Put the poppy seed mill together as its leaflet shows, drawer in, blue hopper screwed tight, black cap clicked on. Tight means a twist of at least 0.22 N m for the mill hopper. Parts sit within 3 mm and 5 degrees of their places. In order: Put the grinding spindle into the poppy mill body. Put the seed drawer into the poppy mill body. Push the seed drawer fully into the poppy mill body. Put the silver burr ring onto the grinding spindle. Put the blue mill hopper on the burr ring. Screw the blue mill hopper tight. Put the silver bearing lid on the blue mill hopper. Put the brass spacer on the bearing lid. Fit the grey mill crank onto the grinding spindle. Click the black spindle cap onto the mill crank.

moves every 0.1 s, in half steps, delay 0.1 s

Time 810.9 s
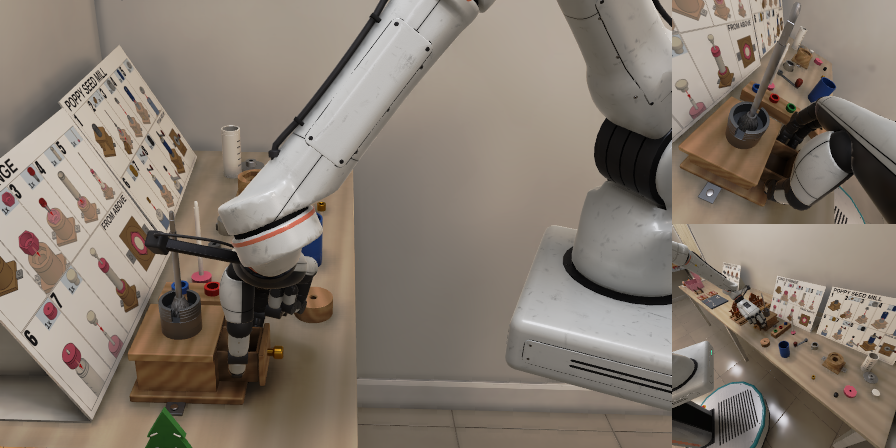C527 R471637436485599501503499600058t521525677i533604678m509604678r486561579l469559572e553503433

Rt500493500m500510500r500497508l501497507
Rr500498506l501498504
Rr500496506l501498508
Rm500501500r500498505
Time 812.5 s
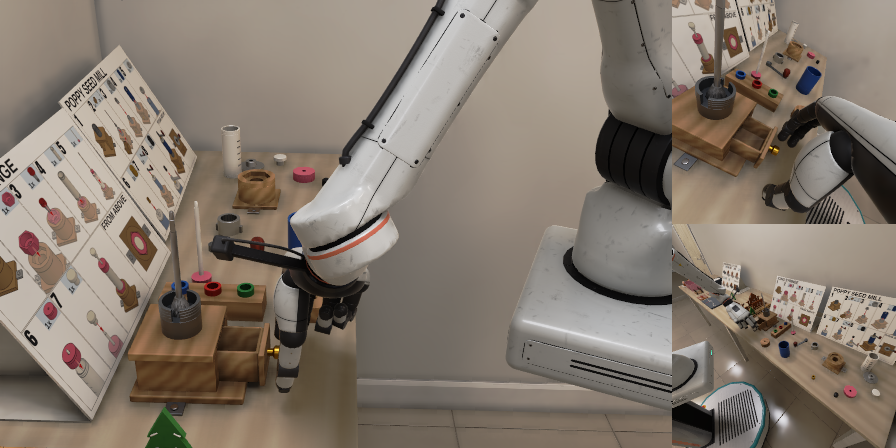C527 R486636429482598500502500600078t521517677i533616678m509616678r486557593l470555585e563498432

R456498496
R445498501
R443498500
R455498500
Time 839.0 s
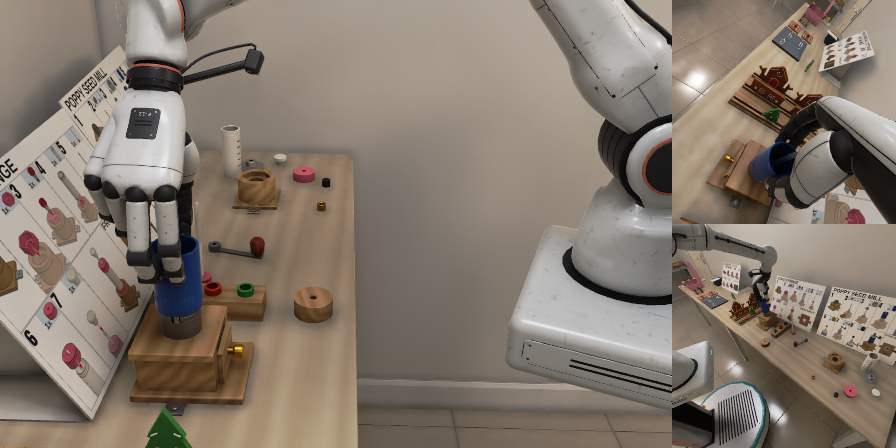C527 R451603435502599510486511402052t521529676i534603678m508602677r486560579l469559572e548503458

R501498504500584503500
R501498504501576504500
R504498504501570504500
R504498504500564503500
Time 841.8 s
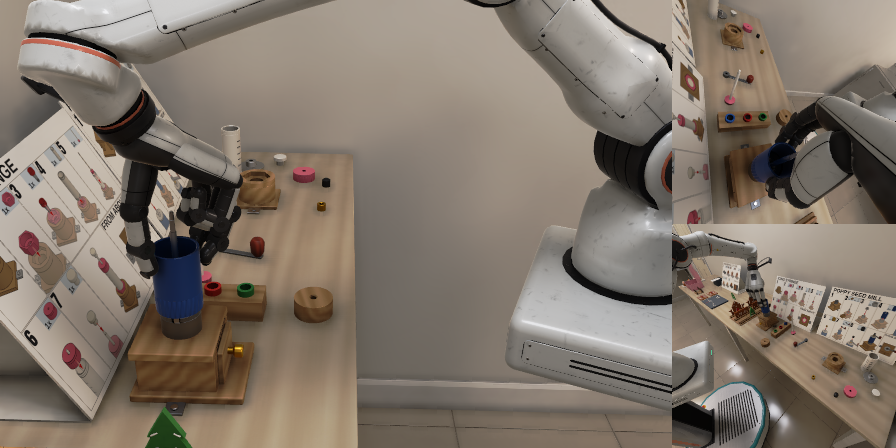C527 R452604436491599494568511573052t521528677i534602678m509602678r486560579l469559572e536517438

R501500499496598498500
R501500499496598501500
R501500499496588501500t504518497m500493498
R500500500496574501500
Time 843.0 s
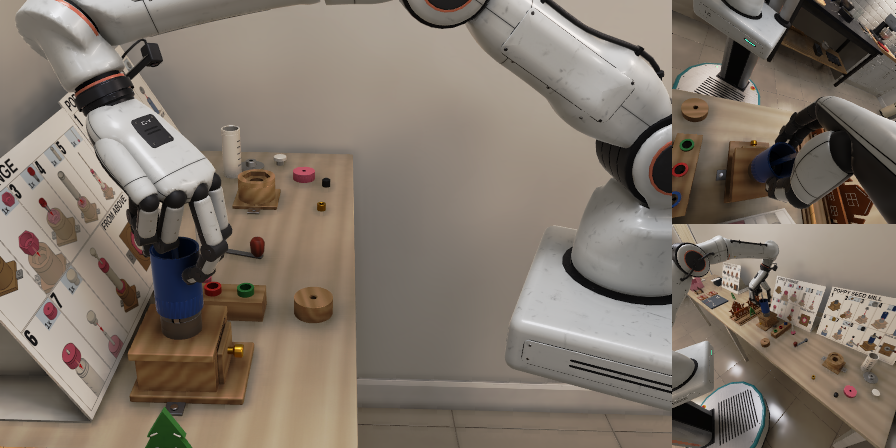C527 R452604435491599506585511449052t521528677i534602678m509601678r486561579l469559572e529523451

R501496501t500502500i500499500m500499500
Rt500499500i500501500m500501500
R501494501499496501500t500499500i500501500m500501500
R503494503499484501500t500498500i500502500m500502500
R503496503501466501500t500497500i500502500m500502500
R503500503501438504500t500494500i500508500m500508500r500499502l501498503
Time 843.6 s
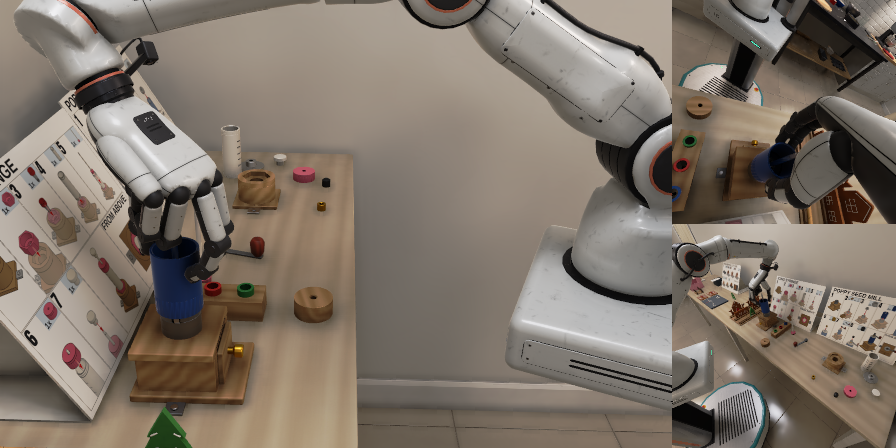C527 R452603436490599504589511457058t521526677i534605679m509605679r486561579l469559572e529523450

R503502503501416504500i499508500m500510499r500499505l500498505
R504502502503400503500i499506499r500496507l501496506
R503500503501390501500t501499500m500502500r500498508l501498507
R503498503501388501500m500499500r500500506
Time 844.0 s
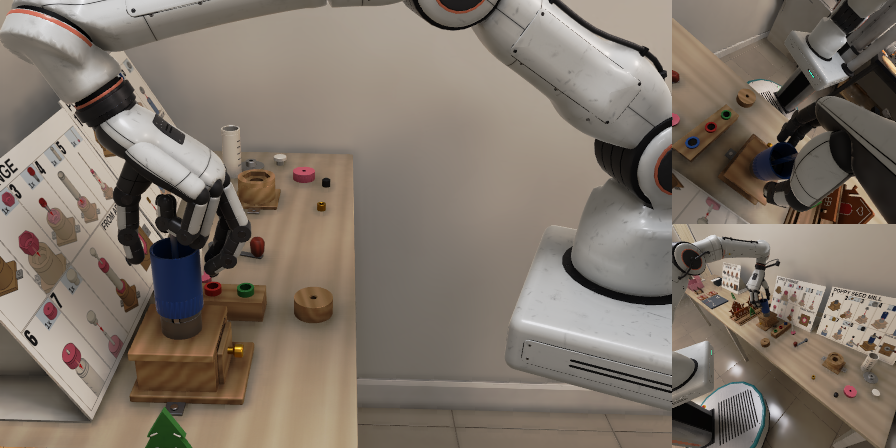C527 R452604436486599496597515520072t521520677i534613678m509615678r486557586l469555578e530522444

R503498503503388500500r500501505l500501504
R501498501503386500500i500499500m500499500r500500503l500500503
R500496500503388500500r500500503
R500496500503386500500r500499502
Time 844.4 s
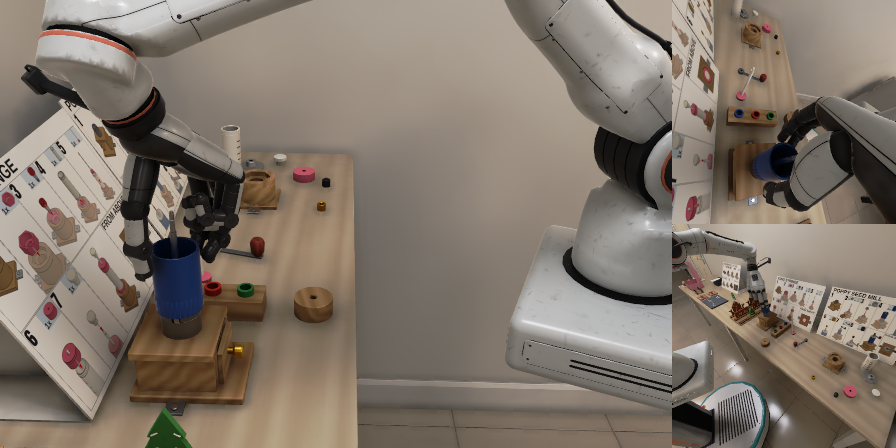C527 R452604436493599487549515586072t521520677i533613678m509613678r486558592l469555584e540512439

R501496499501388501500
R501498499501388501500
R501496499500388503500
R503496497500392503500
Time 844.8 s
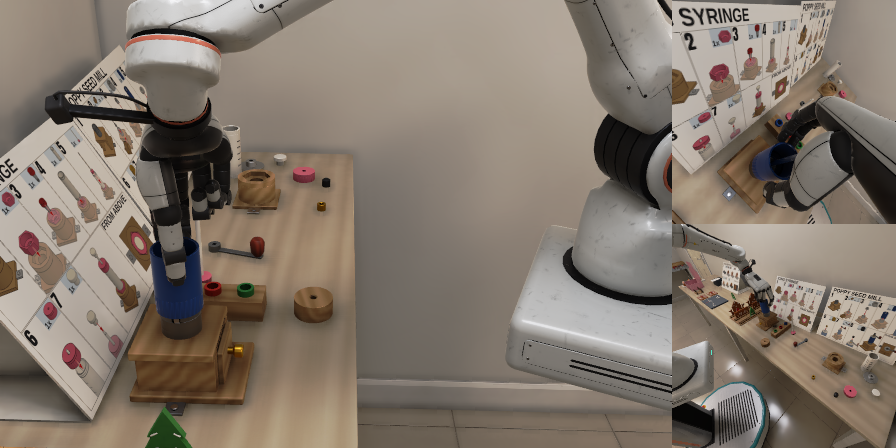C527 R452604436505599487467514593071t521520677i533612678m509613678r486557594l469555584e555500441

R503496497500394503500
R503496500498410504500
R501496501498428504500
R503496500497436503500
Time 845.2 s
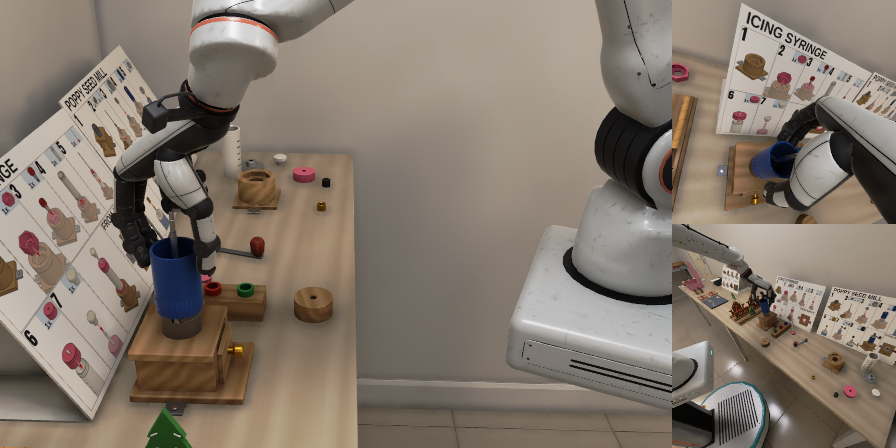C527 R452604436513599494413514547071t521520677i533612678m509613678r486557594l469555584e567493447

R503498500497442503500
R501496501497448503500
R501496501499450501500
R500496500499450501500
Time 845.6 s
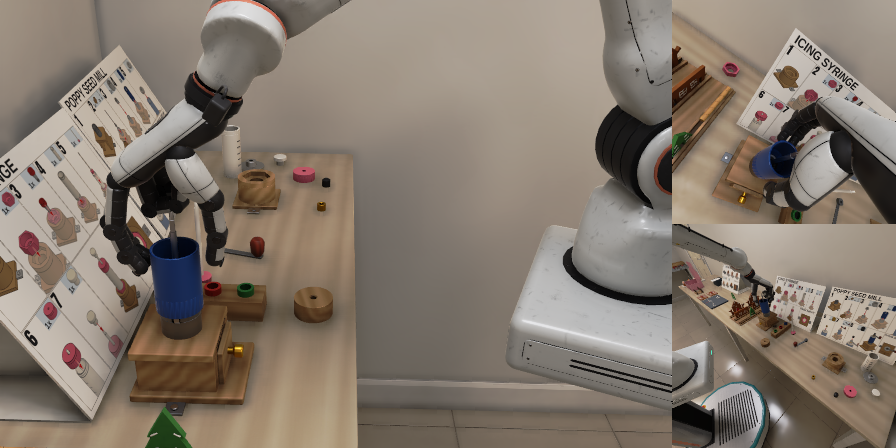C527 R452604436514599500401514506071t521520677i533612678m509613678r486557594l469555584e569492451

R503498500496452501500
R503498500496452501500
R501498501497452500500
R501498501497456500500
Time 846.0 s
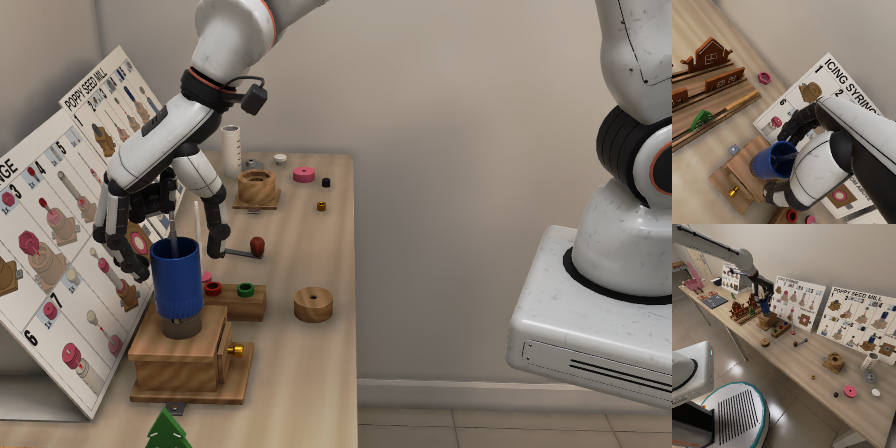C527 R452604436513599505406514469071t521520677i533612678m509613678r486557594l469555584e568492453

R503498500497458500500
R503498500497468500500
R500496500497478500500
R501498501497488500500
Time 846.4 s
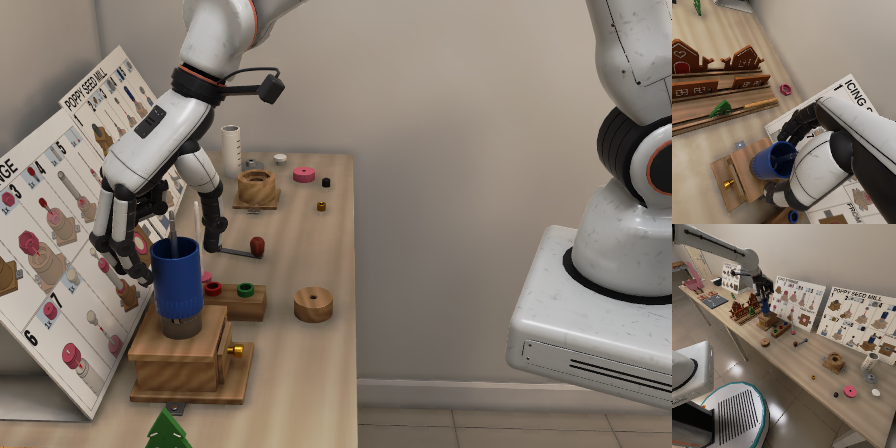C527 R452604436511599509418514445071t521520677i533612678m509613678r486557594l469555584e564494454

hold
hold
hold
Rt500505500i500495500m500495500
hold
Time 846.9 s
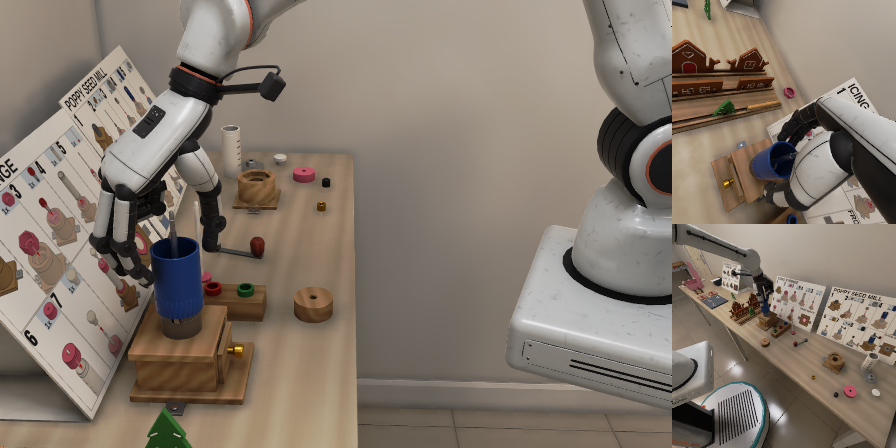C527 R452604436511599508420514442071t521520677i533612678m509613678r486557594l469555584e563494455

Rt500505500i500495500m500495500
Rt500504500i500496500m500495500
Rt500504500i500496500m500495500
Rt500504500i500501500m500495500
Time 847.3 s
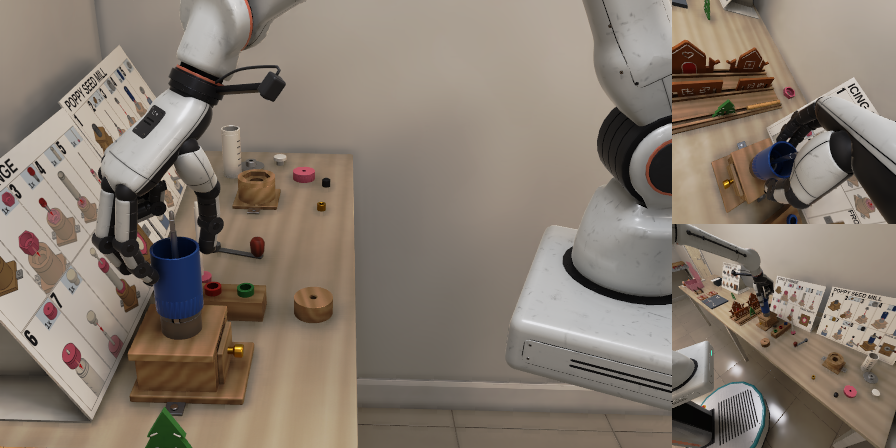C527 R452604436511599508420514442059t522526677i533606678m509606678r486557594l469555584e563494455

Rt500505500i500501500m500501500
R504498502t500500499i500500501m500499500
Rt500506499i500496500m500496499r500500499l501500499
Rt500511498i499493499m500491498r500500496l501501497
Rt501517497i499491498m500489497l501501496
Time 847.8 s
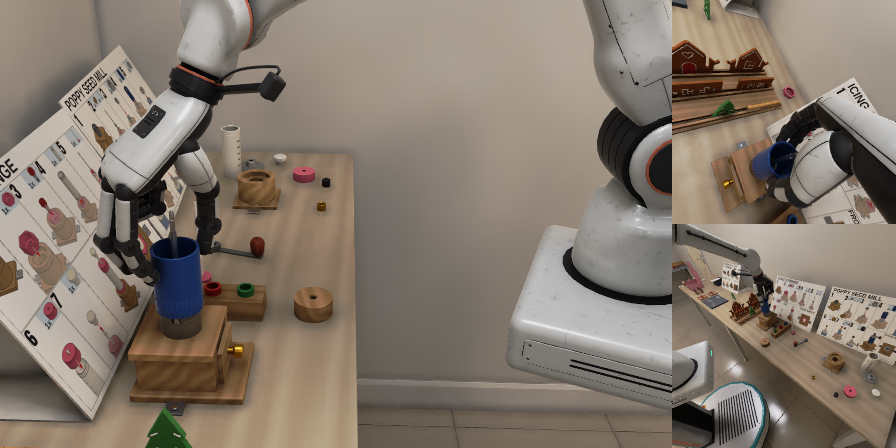C527 R452604436511599508420514442054t522529676i534605678m509605678r486557593l470555584e563494455

Rm500490497r500500496l501501496
R504498502500504500500t501517497i499492499m500490497r500500496l501501496
R504498502500514500500r500500496
R504498502500528500500r500501496l500501497
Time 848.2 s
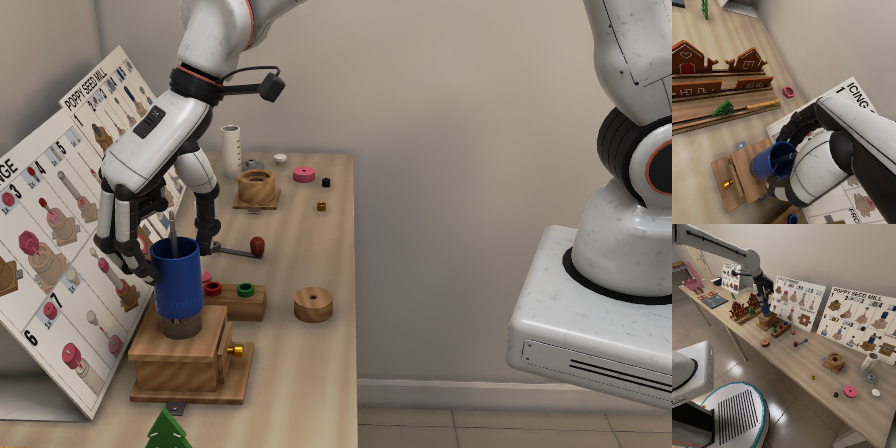C527 R452604436511599508418513444052t521530676i533604678m509604678r486557588l470557578e563494455

R503498503500542500500r500501496l500501497
R504498502501550501500
R504498502501550501500r499501496l500501497
R504498502501550501500
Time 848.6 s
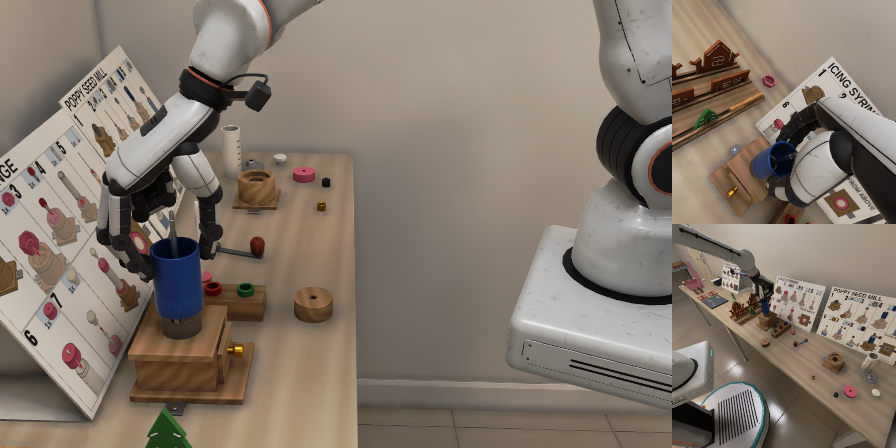C527 R452604436513599503405513472052t521531676i533605678m509604678r487558583l470558575e567492454

R504498502501548499500
R504498502501548499500i499491498r500502498l500501499
R504498502503550500500
R505498503503552500500
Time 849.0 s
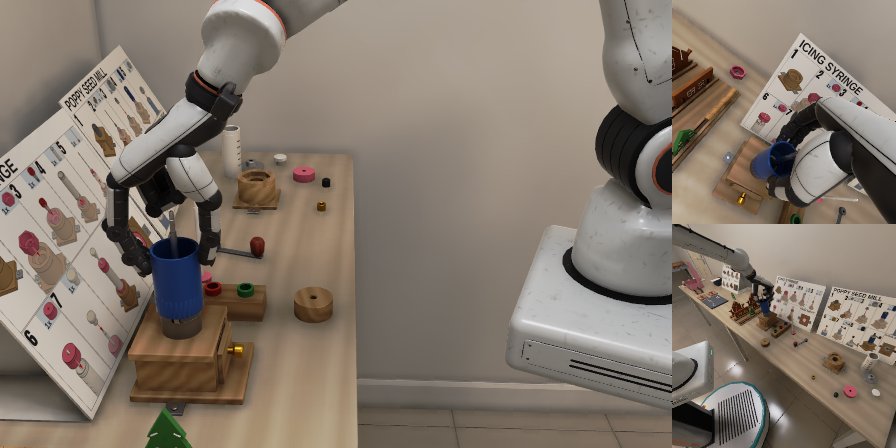C527 R452604436513599498401514509052t521531676i534605678m509604678r486559580l469559573e569491451

R505498503501556499500r499502499
R504498502501566499500
R504498502503572500500
R507498502503582500500
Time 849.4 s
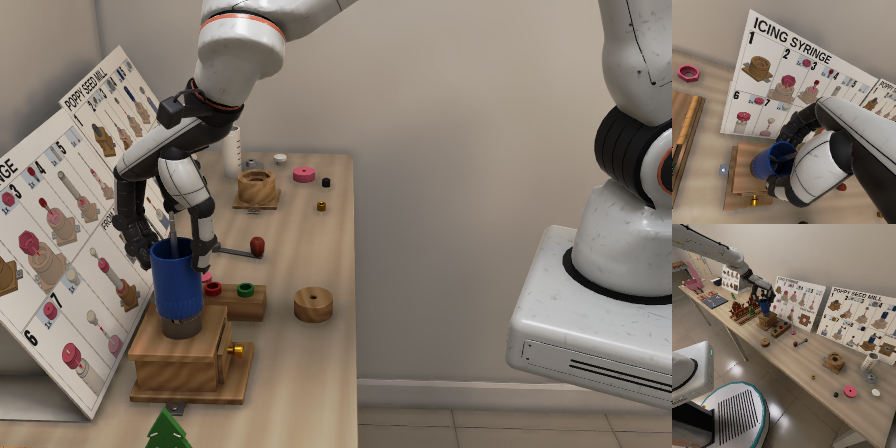C527 R452604436511599491416514552052t522531676i534605678m509604678r485561579l469560572e568492448

R506498500501592499500
R504498502502598496500
R506498500502598496500
R506498500500596497500
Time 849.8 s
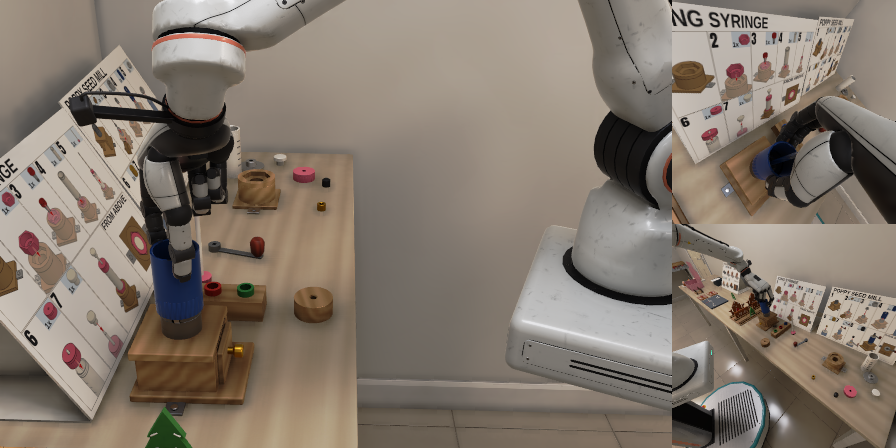C527 R452604436503599486469514594052t522530677i534604678m509604678r485561579l469560572e560497443

R506498500500598497500
R506498500500598497500
R506498500500600497500
R506498500499598499500
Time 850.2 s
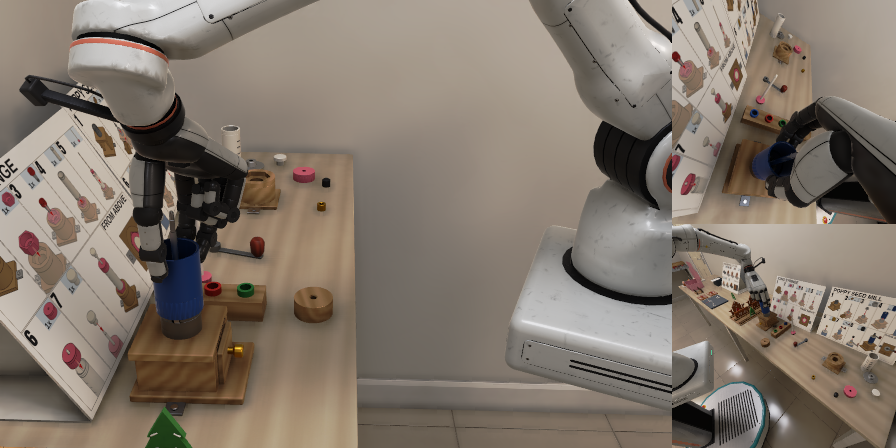C527 R452604435493599488540514590052t522530677i534604678m509604678r485561579l469560572e546507439

R504498499499598499500
R504498499497598497500
R504498499496600498500
R504498499497598500500
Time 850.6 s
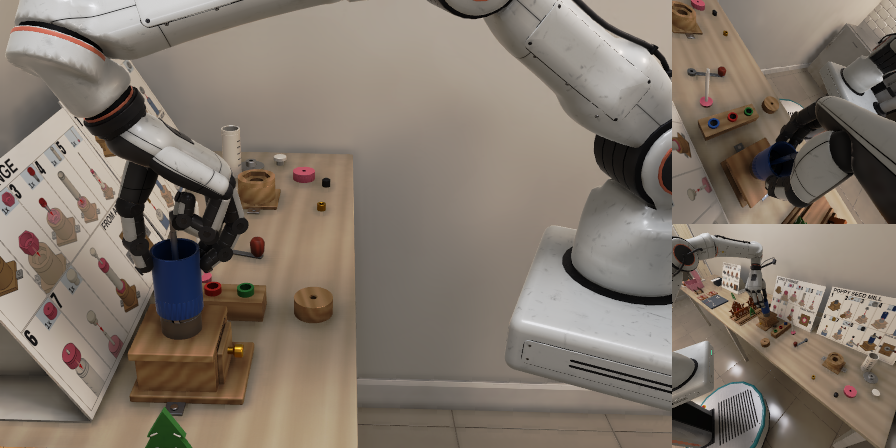C527 R452604435486599495591514538052t522530677i534604678m509603678r485561579l469560572e534519440

R504498499497590500500
R504498499497580500500
R503498500496566501500
R503498500496552501500
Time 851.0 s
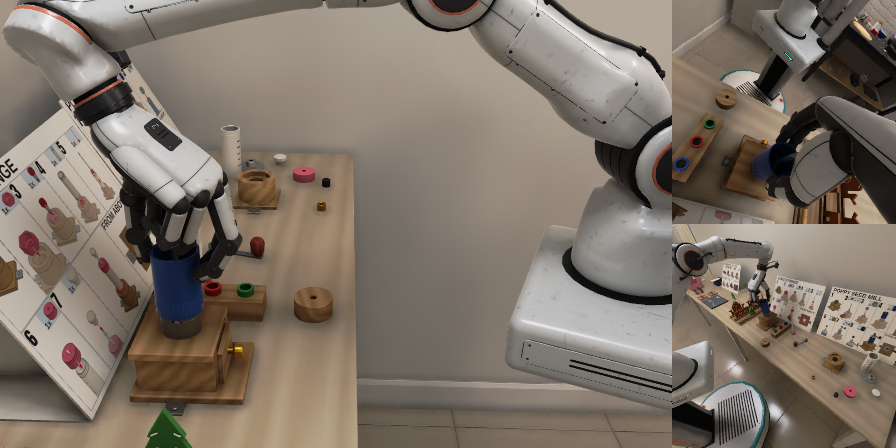C527 R452605435486599505596514476052t521530677i534603678m509603678r485561579l469560572e530523446

R503498500496536501500
R503498500499518501500
R503496500499506501500
hold
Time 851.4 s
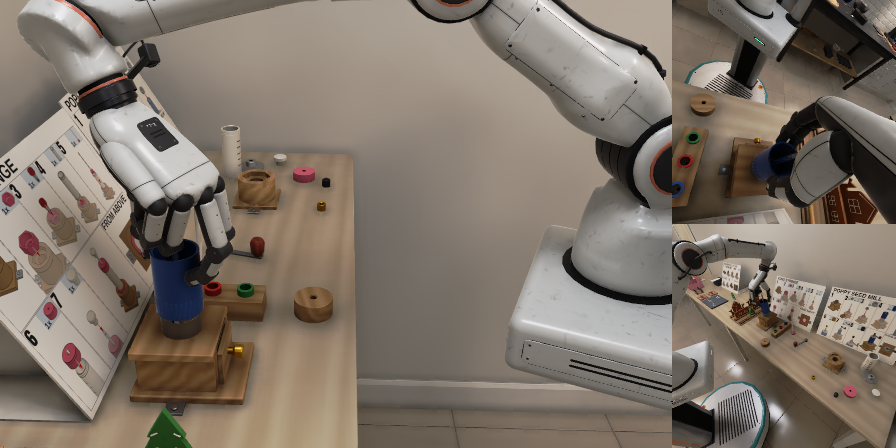C527 R452605435487599507588514455052t521530677i534604678m509603678r485561579l469560572e530522449

hold
Rt501512498i500495499m500494498
R503494500t500503500i500499500m500499500
R504492502t500499500i500501500m500501500
R504492502500498500500t500499500i500501500m500501500
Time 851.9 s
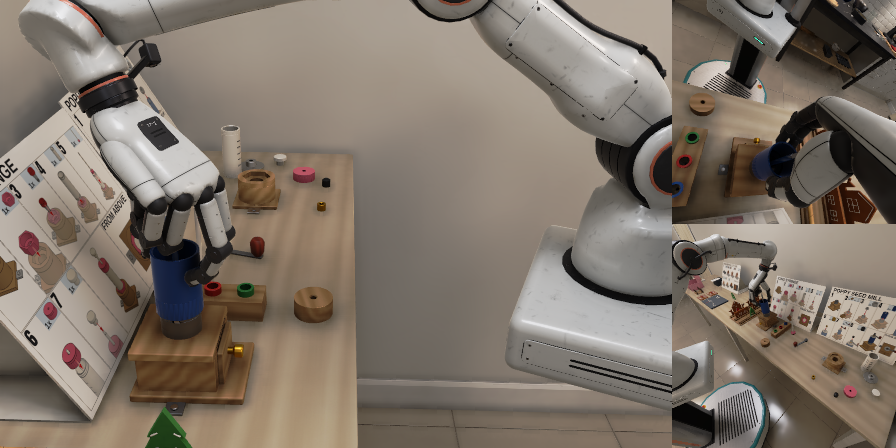C527 R452604435487599506588514455054t521529677i534604678m509604678r485561579l469560572e531521450

R504494502500484500500t500499500i500502500m500502500
R501498501500466500500t500498500i500503500m500503500
R504500502500442500500t500493500i500507500m500507500r500499502l500499502
R504504502501418499500t500492500r501495505l501497507
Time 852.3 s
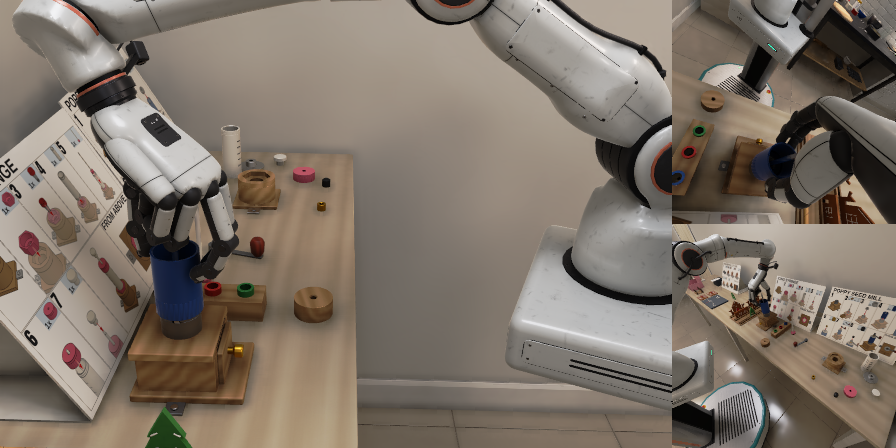C527 R452604436486599503595514472060t521526677i534607678m509607678r485561579l469560572e530522449

R503502503503404500500t500495500r500499507l500498505
R503502503503394500500r500499505l502497505
R503500503504390499500r499502506l501498504
R503498503504390499500r500501505l501498504
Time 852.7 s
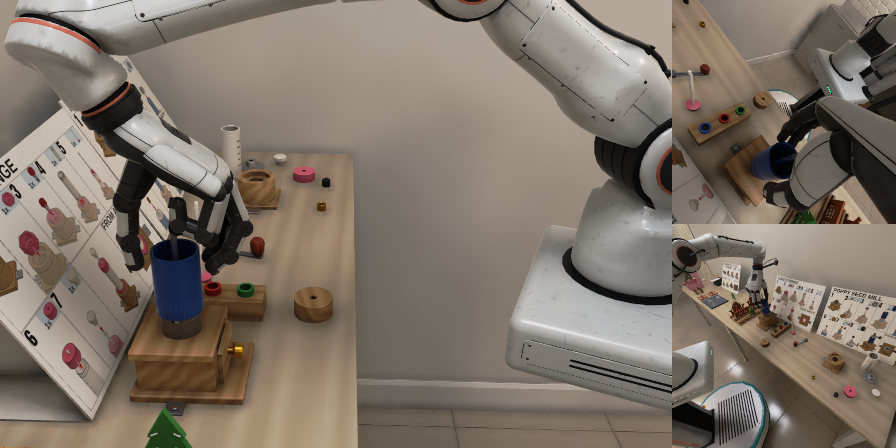C527 R452605435486599493589516543071t521520677i534612678m509612678r486558587l469556579e533520442

R500498503503390500500r500500503
R500496503503392500500r500499502l501500502
R501496501503392500500r500499502l501501502
R501496501501390501500
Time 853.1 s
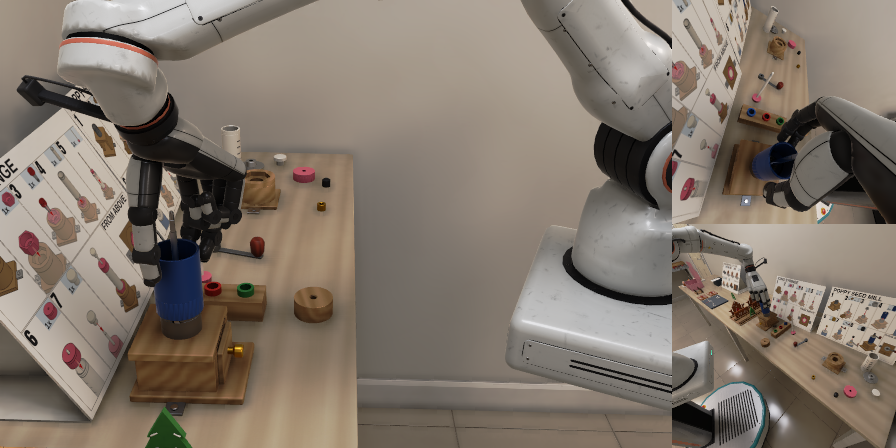C527 R452605436496599486528515595071t521520677i534612678m509612678r486558591l470555583e544509439

R501496499501390501500r500499502
R501496499501392504500
R501498499500390503500
R503496500500394503500
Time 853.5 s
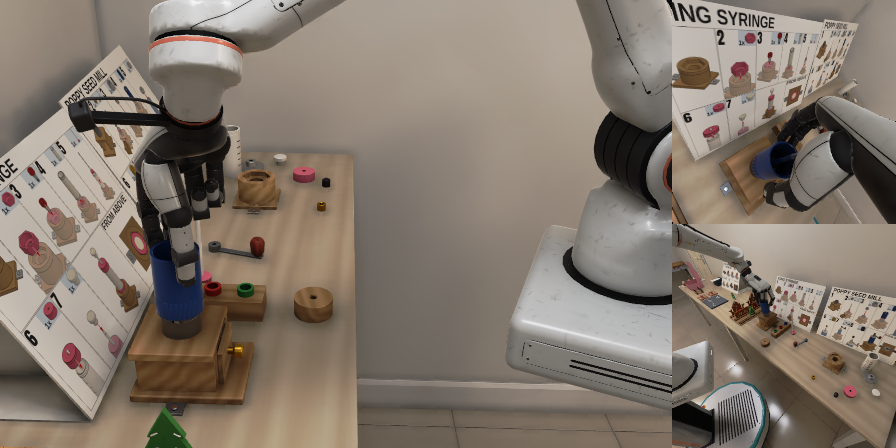C527 R452605436508599488448514584071t521520677i534612678m509612678r486557594l470556584e559497443

R503496500498410504500
R503496500498428504500
R501496501498436504500
R500496500497442503500
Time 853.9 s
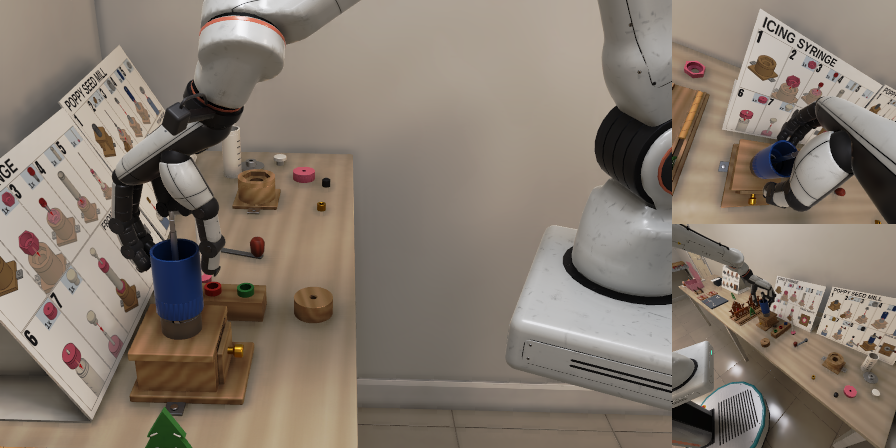C527 R452604435513599496408514535071t521520677i534612678m509612678r486557594l470556584e568492448

R501496501497450503500
R501498501499452501500
R501498501499452501500
R501498501499452501500
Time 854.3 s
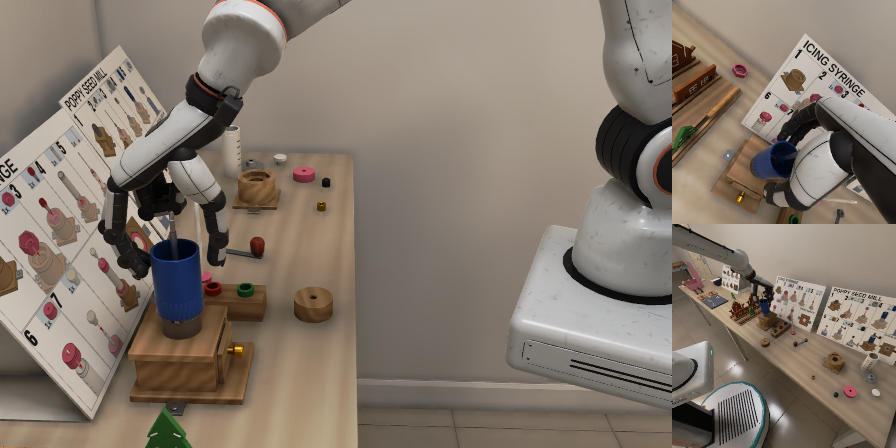C527 R452604436514599501401514497071t521520677i534612678m509612678r486557594l470556584e569492451

R503498503497452500500
R503498500497454500500
R501498501496458501500
R501498501496462501500
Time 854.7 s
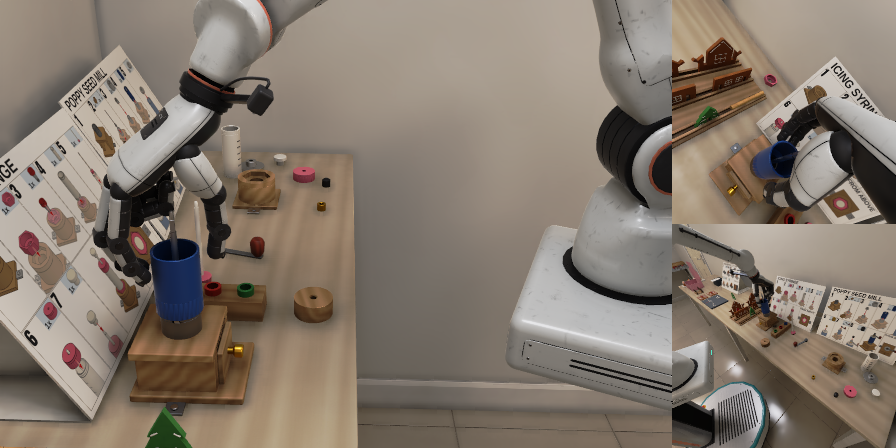C527 R452604436512599506408514462071t521520677i534612678m509612678r486557594l470556584e567492453

R501498501497472500500
R503498500499482501500
hold
hold
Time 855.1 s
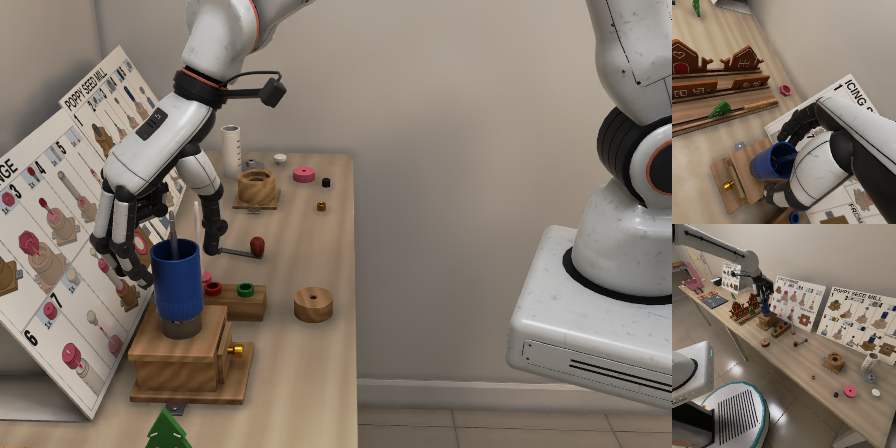C527 R452604436510599508417513446071t521520677i534612678m509612678r486557594l470556584e564494455

R501498501499500499500
hold
hold
R504498502
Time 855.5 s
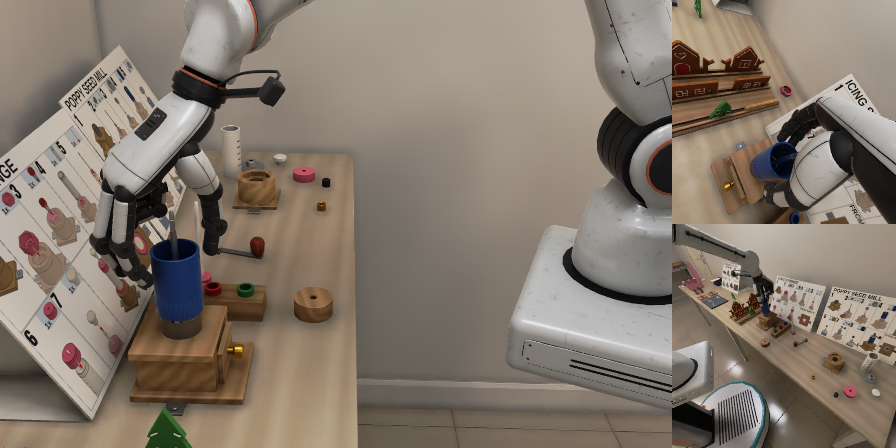C527 R452604436511599507417513446071t521520677i534612678m509612678r486557594l470556584e564494455

hold
R504498502
R505498503
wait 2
Rt500502500i500499500m500499500
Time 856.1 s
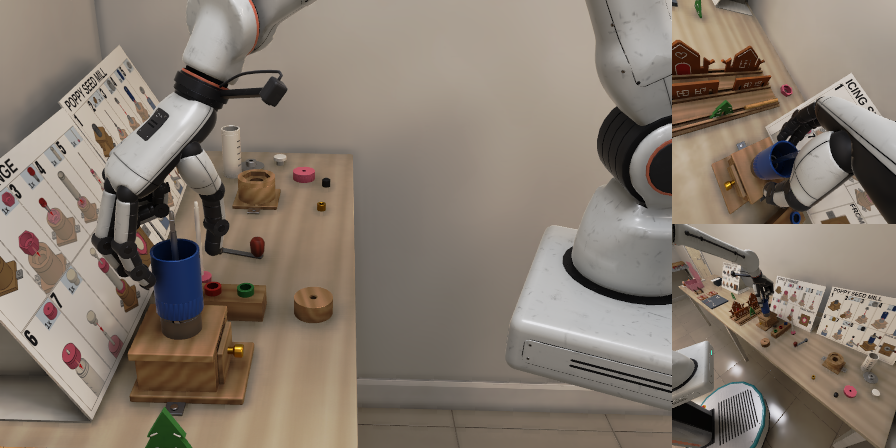C527 R452604436511599507417513446071t521520677i534612678m509612678r486557594l470556584e564494455

Rt500506500i500495500m500495500
hold
Rt500505500i500495500m500495500
Rt500504500i500496500m500499500
Rt500504500i500500501
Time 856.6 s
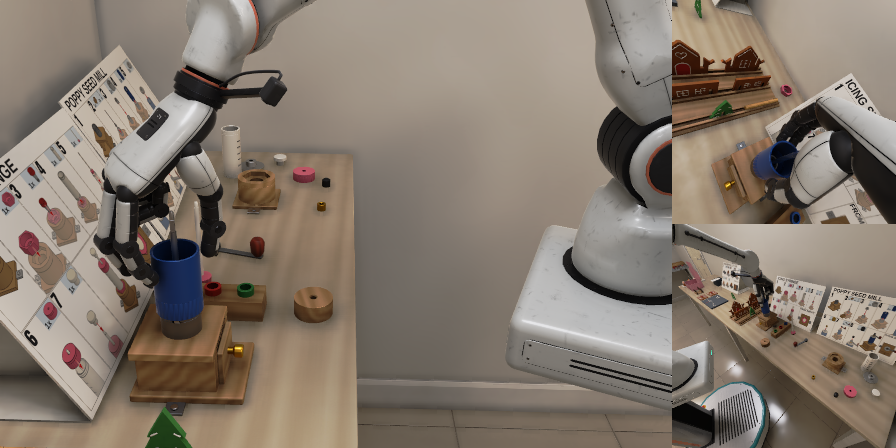C527 R452604436511599507417513446060t521526677i534607678m509608678r486557594l470556584e564494455

Rt500505500i500501500
Rt500505500
Rt500505500
Rt500501500i499498500m500498500
Rt500507499i499495500m500495499r500500498l500500498
Rt501514497i499492499m500492498r500500496l500500496
Rt501518496i499491499m500491498r500500496l501501496
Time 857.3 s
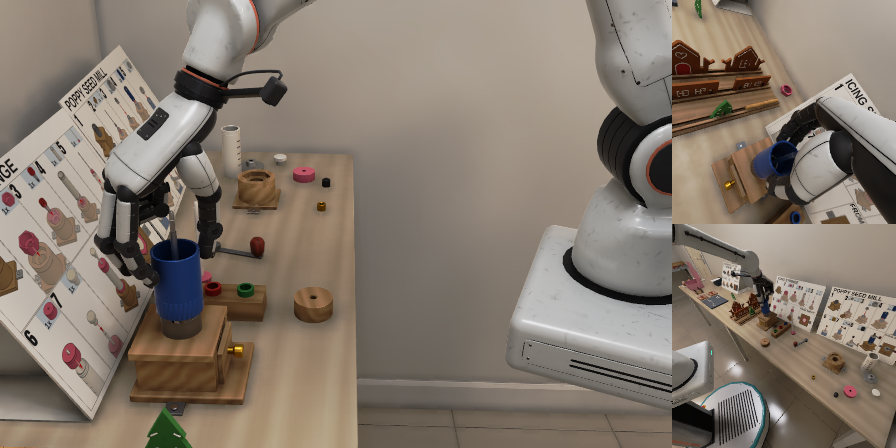C527 R452604436511599507417513446055t521531677i534607678m509608678r486557593l470556584e564494455

R503498500500508500500t501517496r500500496l501501496
R503498500500518500500t501518496i499491499m500490498r500500496l501501496
R501498501500530500500r500501496
R501498501500542500500r500501496l500501497
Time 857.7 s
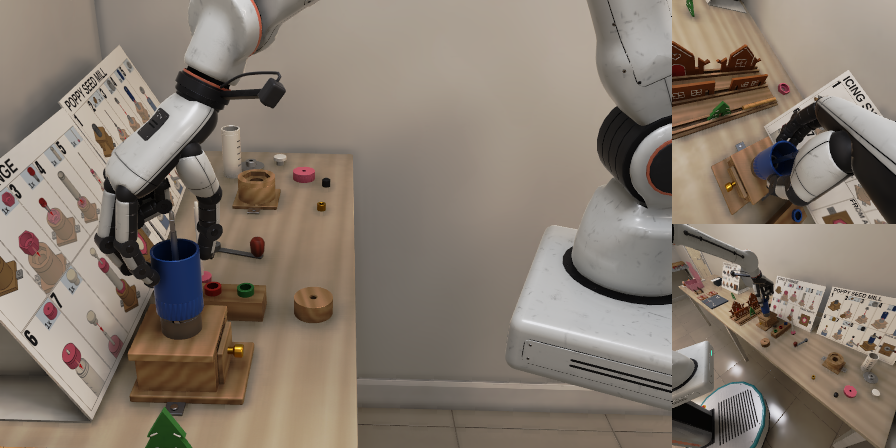C527 R452605436511599506414513451053t521532677i534606678m509607678r486557587l470557578e565493454

R504498502501546501500r500501496l500501497
R504498502503546500500
R503498500501546499500r499501497l500501497
R501498501501546499500
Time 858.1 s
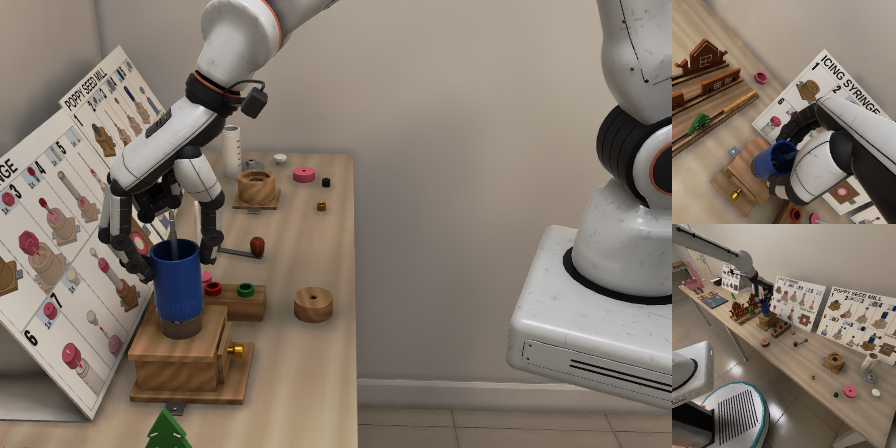C527 R452605436513599501402513482053t521532677i534606678m509607678r486558583l470558575e569492453

R503498500503548500500r500502498l500501498
R504498502503550500500
R503498503501554499500
R503498503501560499500r499502499
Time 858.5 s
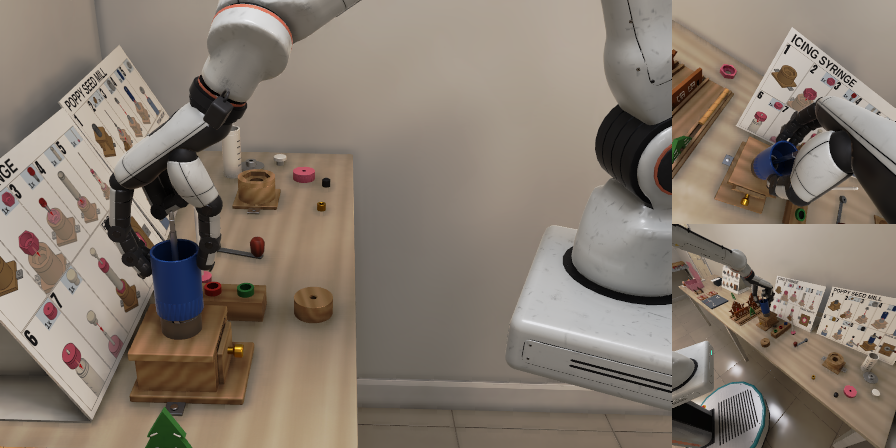C527 R452605435512599496403512519053t521532677i534606678m509607678r486560580l469559572e570491450

R503498503501570499500
R504498502503578497500
R503498503503588497500
R503498503500594497500
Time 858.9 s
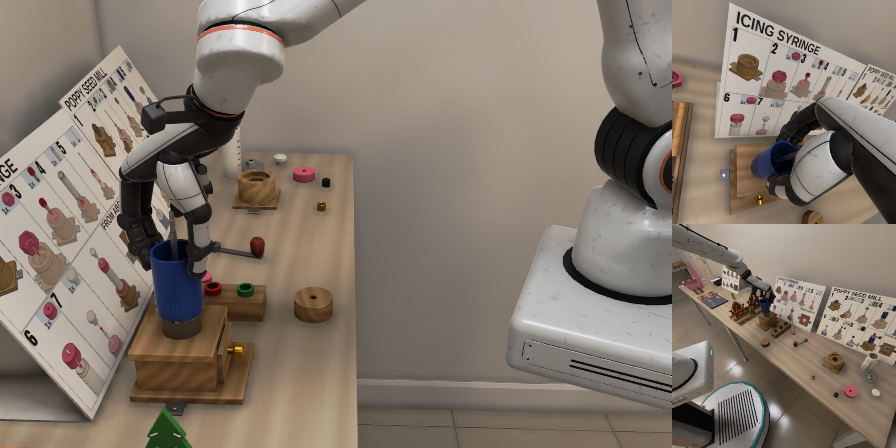C527 R452605435508599490425513564053t522532677i534606678m509607678r485561580l469559572e567493446

R503498503500596497500
R504498502502596496500
R504498502500596497500
R504498502499596496500
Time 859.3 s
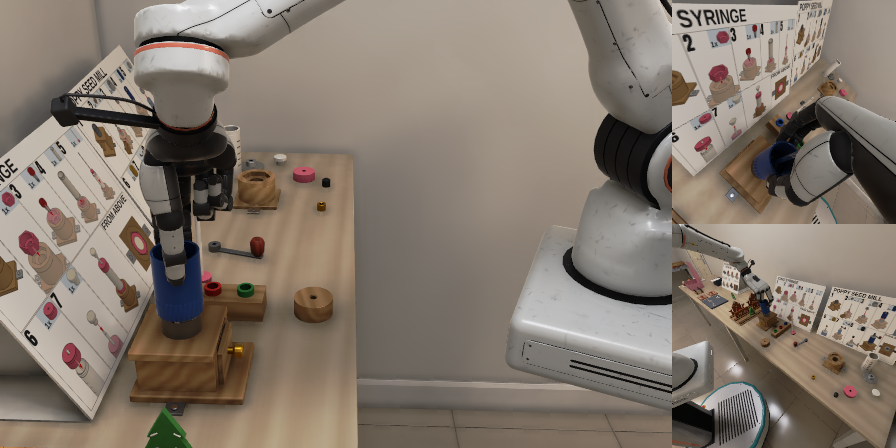C527 R452605435500599486478513597053t522532677i534606678m509606678r485561580l469559572e555500441

R504498502497596497500
R504498502497596497500
R504498502497594497500
R504498502496598498500
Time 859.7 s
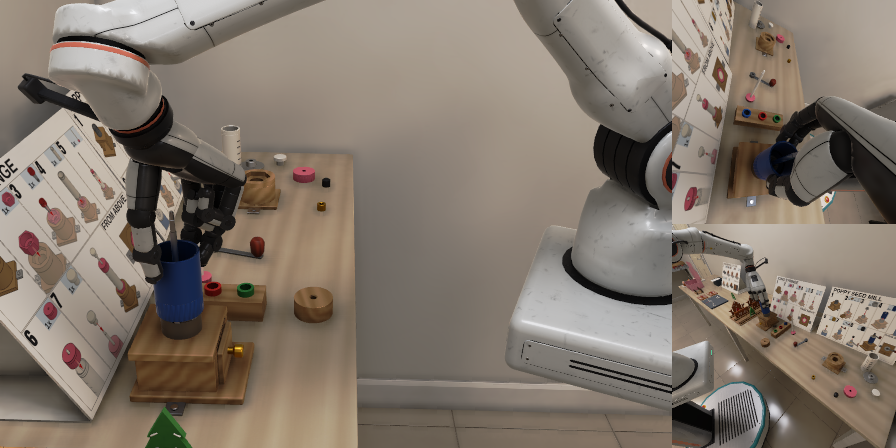C527 R451605435490599490555514582053t521532677i534605678m509606678r485561580l469559572e541512438

R504498502496596498500
R506498500496596498500
R504498499497592500500
R504498499496582501500
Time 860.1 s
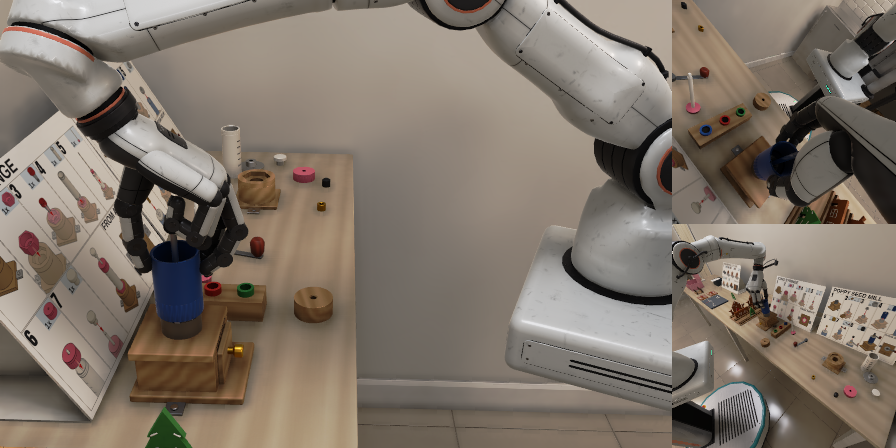C527 R451605436486599498596514524052t519532677i534605678m509606678r485561580l469559572e531523442

R504496502496570501500t509518497
R503496503496558501500t513518497m499493498
R503496506497542503500t516518497
R504496507497526503500
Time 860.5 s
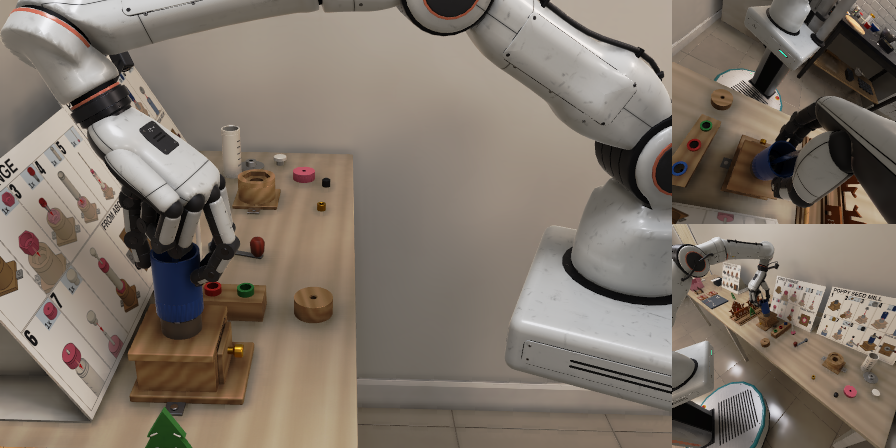C527 R452605435487599505595514472051t512532676i534605678m509604678r485561580l469559572e529524447

hold
R504498504
hold
Rt512519496i498492498
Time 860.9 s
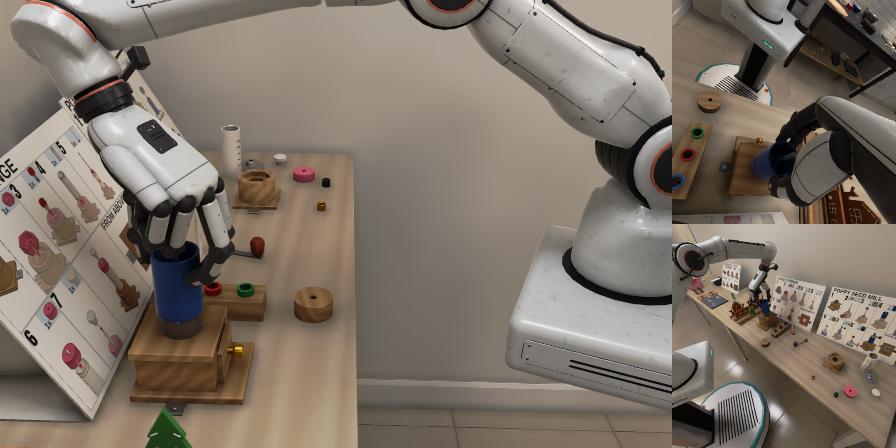C527 R451605435487599506592514462052t517531676i534605678m508604677r485561580l469559572e530523449

Rt508512498i499495499m500497499
R504496504t501502500i500499500m500499500
R504494504t500499500i500501500m500501500
R504492504t500499500i500502500m500501500
R503486503499502501500t501499500i500502500m500502500
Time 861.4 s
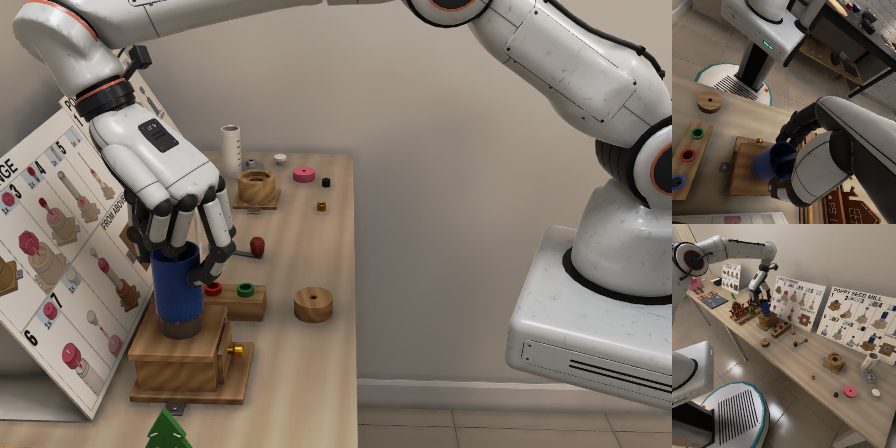C527 R452605436487599506591514462055t516529677i534606678m508606678r485561580l469559572e530523449

R501472501t501498500i500503500m500502500
R501454499t502491500i500507500m500507500r500498503l501498503
R503434500t503489500i500507500m501511500r500496505l500498505
R503424500t503493500i500504500m501507500r500497509l501496506
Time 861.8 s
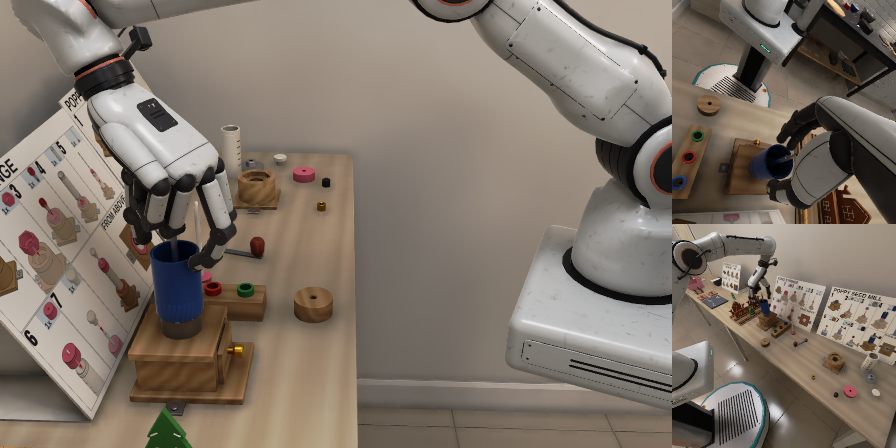C527 R452598436487599505591514461067t518523677i534612678m508611678r486560581l469558574e531521449

R503424500m500501500r500500506l501498507
R503436500t501500500r500500504l501500505
R503456500t501500500m500498500r500500503l501501504
R503472500r500500503l501500503
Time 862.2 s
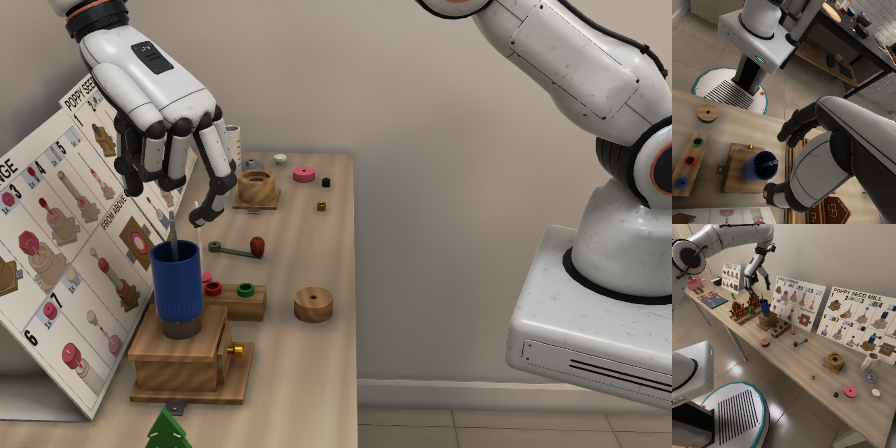C527 R452583436486599505591515461074t520519677i534614678m509615678r486558589l469556581e531521449

Rr500500503
R503496500r500500502l500500502
Rr500499502l500500501
hold
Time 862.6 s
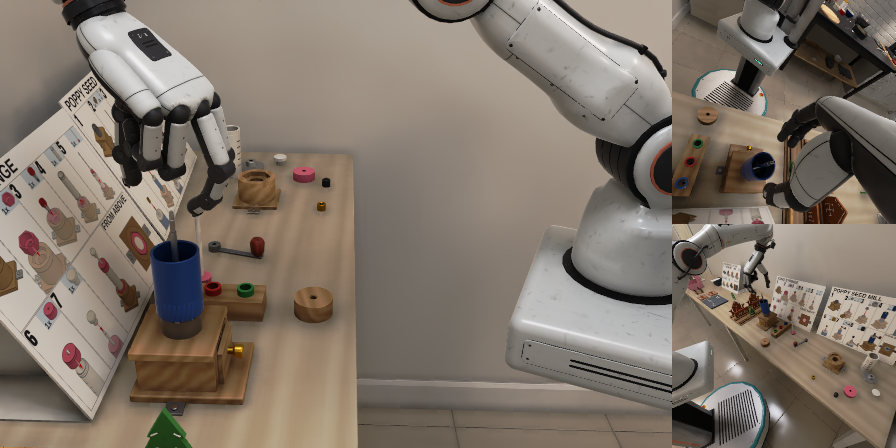C527 R452580436487599505591514461074t521519677i534614678m509614678r486558593l470555585e531521449

Ri499501500
Rt500494501i497508502m499488496
Rt500482502i494520502m498468478
Rt501477501i493528499m499455452
Rt501476498i492524496m501463438
